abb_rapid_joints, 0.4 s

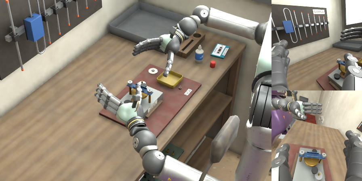R joints 10 45 -4 109 -57 20 113, 535 -153 201, 35 92 -17, 90 -27 35, 126, tips 0 -75 145, 23 74 147, 0 74 147, -23 74 147. L joints 0 9 5 114 -49 0 101, 577 72 224, 66 -74 14, -70 -67 -24, 126, tips 0 76 145, 23 -74 147, 0 -74 147, -23 -74 147. Torso joints 679. Base. Camera 103 1164 1249, 27 -71 -65, -94 -34 -1
T_ROB_R: MoveAbsJ [10.1,45.4,-3.9,109.0,-57.2,20.4,112.5], vmax, fine, tool0;
T_ROB_R: g_MoveTo 126.1;
T_ROB_R: Set_thumb [0.0,-75.3,145.1];
T_ROB_R: Set_index [23.0,73.6,146.7];
T_ROB_R: Set_middle [0.0,73.6,146.7];
T_ROB_R: Set_ring [-23.0,73.6,146.7];
T_ROB_L: MoveAbsJ [0.0,9.1,4.9,114.0,-49.4,-0.3,100.6], vmax, fine, tool0;
T_ROB_L: g_MoveTo 126.1;
T_ROB_L: Set_thumb [0.0,75.7,144.9];
T_ROB_L: Set_index [23.0,-74.1,146.5];
T_ROB_L: Set_middle [0.0,-74.1,146.5];
T_ROB_L: Set_ring [-23.0,-74.1,146.5];
Set_torso [679.4];
Set_base [0.0,0.0,0.0];

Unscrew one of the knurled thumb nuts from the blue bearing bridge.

T_ROB_R: MoveAbsJ [9.8,45.5,-3.7,109.1,-57.1,20.4,112.6], vmax, fine, tool0;
T_ROB_L: MoveAbsJ [-0.1,9.0,4.8,114.2,-49.3,-0.3,100.5], vmax, fine, tool0;
Set_base [14.4,0.1,8.6];
